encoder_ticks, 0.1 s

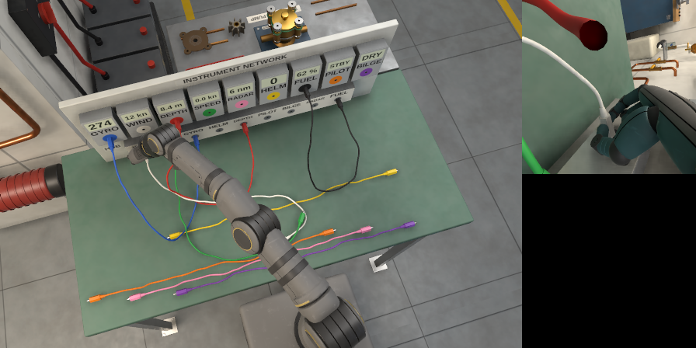R joints -19 74 26 26 -7 49 -83, 649 325 68, 49 -13 -86, -6 98 -18, 1, tips 19 30 90, 16 48 92, 6 38 52. Torso joints 580. Base. Camera 71 149 1181, 35 -10 -93, -29 -96 -1
1830,2891,2348,2344,1973,2608,1100,1,19,30,90,16,48,92,6,38,52,580,0,0,2048

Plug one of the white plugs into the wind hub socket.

1807,2959,2347,2205,1972,2665,1086,0,18,52,74,21,23,71,6,38,52,580,0,0,2048
